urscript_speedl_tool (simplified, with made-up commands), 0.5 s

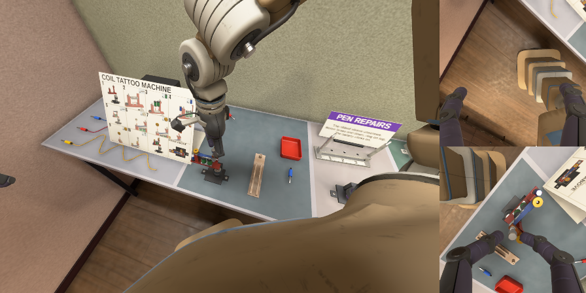R -17 340 244, 1 100 0, -38 0 93, 22, tips 0 -21 146, 0 18 146. L -376 192 54, 0 100 0, 92 0 38, 126, tips 0 75 146, 0 -74 147. Base. Camera 1357, 0 81 59, 100 0 0

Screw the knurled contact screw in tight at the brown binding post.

right: speedl(in_tool([0.002, 0.001, 0.009, 0.00, 0.00, -0.04]), a=5)
right: rq_move(213)
right: set_thumb([0.000, 0.004, -0.001])
right: set_index([0.000, 0.002, 0.002])
left: speedl(in_tool([0.000, 0.001, 0.000, 0.00, 0.00, 0.00]), a=5)
left: rq_move(0)
left: set_thumb([0.000, 0.000, 0.000])
left: set_index([0.000, 0.000, 0.000])
set_base([0.000, 0.000, 0.000])
